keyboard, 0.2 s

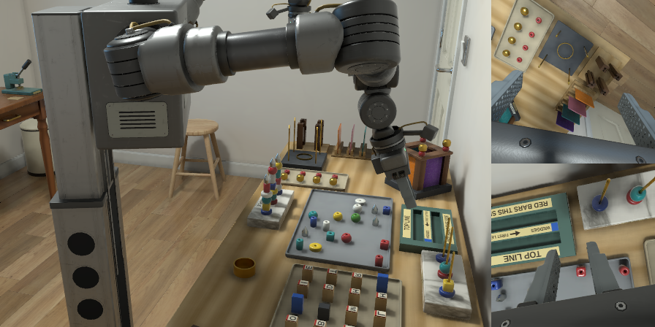R 345 458 972, 40 91 -10, -24 0 -97, 32. L 155 258 1538, 0 100 0, -6 0 100, 110. Camera 592, 0 36 93, 100 0 0

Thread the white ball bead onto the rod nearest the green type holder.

R> a13 f16 w40 q1
